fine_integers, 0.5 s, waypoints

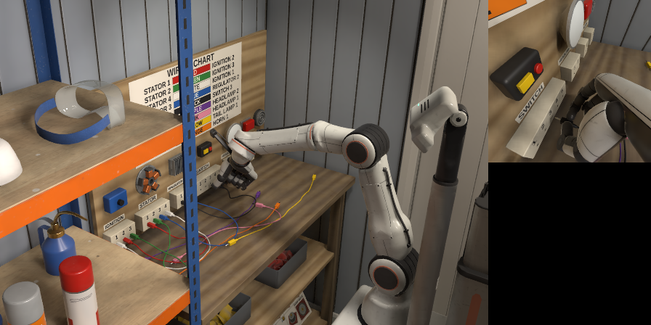R 739 -107 50, 49 22 -84, 8 -97 -21, 0, tips 28 53 154, 28 80 157, 9 64 89, -14 61 79, -31 59 72. Base. Camera -291 1284 1011, 50 -74 -45, -83 -56 1
73926,-10668,4987,-28198,-423,-7510,0,2834,5279,15450,2761,7971,15696,915,6400,8926,-1409,6092,7949,-3103,5935,7226,0,0,0

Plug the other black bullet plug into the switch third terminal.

74645,-10604,4941,-27965,-627,-8173,0,3034,7279,14350,2979,6057,14504,918,6350,8997,-1429,6129,7903,-3026,5875,7320,-1,0,0
